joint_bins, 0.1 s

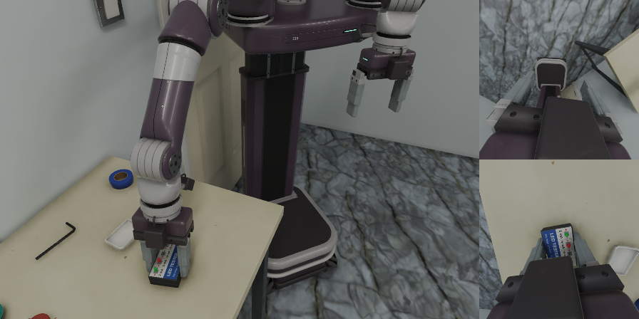R joints 39 77 19 41 3 32 -11, 504 -537 23, 17 -10 -98, -51 -86 0, 54. L joints -33 32 19 97 2 29 25, 413 -42 210, 5 -5 -100, -12 -99 4, 94. Torso joints 830. Camera 902 -538 559, -74 28 -61, 36 93 -1

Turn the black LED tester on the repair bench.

128 120 132 134 129 125 124 121 123 130 132 126 141 114 104 255 128
